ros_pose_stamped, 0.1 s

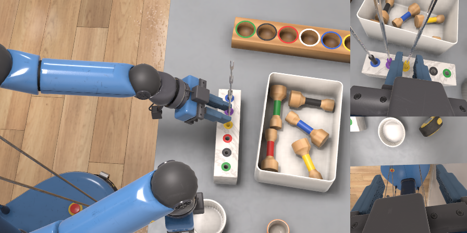R 450 -105 249, 0 0 -100, 0 -100 0, 94. L 567 165 130, 78 -13 -62, -16 -99 0, 22. Camera 478 -384 1376, -2 40 -91, 100 -8 -5
right_pose: {position: {x: 0.4497, y: -0.1046, z: 0.2493}, orientation: {x: -1.000, y: 0.000, z: 0.001, w: 0.000}}
right_gripper: {position: 0.0940}
left_pose: {position: {x: 0.5675, y: 0.1646, z: 0.1304}, orientation: {x: 0.896, y: -0.074, z: 0.436, w: 0.036}}
left_gripper: {position: 0.0221}

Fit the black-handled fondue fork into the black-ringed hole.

right_pose: {position: {x: 0.4491, y: -0.1045, z: 0.2496}, orientation: {x: -1.000, y: 0.000, z: 0.000, w: 0.000}}
left_pose: {position: {x: 0.5494, y: 0.1829, z: 0.1311}, orientation: {x: 0.896, y: -0.075, z: 0.436, w: 0.036}}
